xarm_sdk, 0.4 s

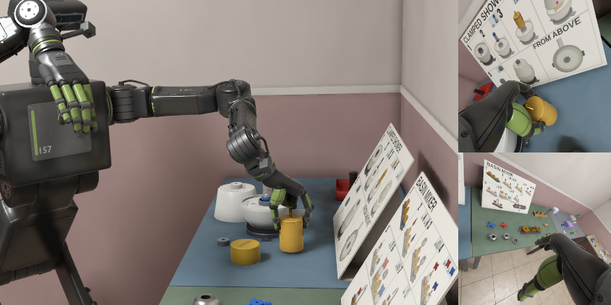R 520 -158 375, 0 0 -100, 100 0 0, 96, tips 15 -12 123, 21 106 124, 4 106 125, -13 107 122, -28 104 102. L 579 340 69, 0 0 -100, -40 -92 0, 48, tips 15 -16 125, 24 -79 125, 6 -80 125, -10 -41 57, -21 -40 52. Base. Camera 1690 -722 586, -76 61 -22, 63 78 -4
right.set_servo_cartesian([520.3, -158.4, 374.9, -179.8, 0.0, 90.0])
right.set_gripper_position(850)
right.move_thumb(15.0, -12.0, 123.1)
right.move_index(21.1, 105.6, 124.2)
right.move_middle(4.0, 106.3, 125.3)
right.move_ring(-12.5, 106.7, 121.6)
right.move_little(-28.1, 104.4, 102.2)
left.set_servo_cartesian([578.7, 340.3, 69.3, -180.0, 0.3, -23.5])
left.set_gripper_position(428)
left.move_thumb(15.4, -16.1, 124.6)
left.move_index(24.1, -79.3, 125.5)
left.move_middle(5.9, -79.7, 125.4)
left.move_ring(-9.6, -41.3, 57.3)
left.move_little(-21.2, -40.2, 52.3)
base.move(0.0, 0.0, 0.0)

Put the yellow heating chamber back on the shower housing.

right.set_servo_cartesian([520.1, -158.4, 375.0, -179.9, 0.0, 90.0])
left.set_servo_cartesian([566.1, 345.5, 146.1, -180.0, 0.2, -20.0])
left.set_gripper_position(299)
left.move_thumb(17.5, -44.4, 117.3)
left.move_index(21.8, -63.3, 122.4)
left.move_middle(5.7, -64.6, 121.3)
left.move_ring(-10.6, -43.5, 55.4)
left.move_little(-21.2, -41.1, 50.9)
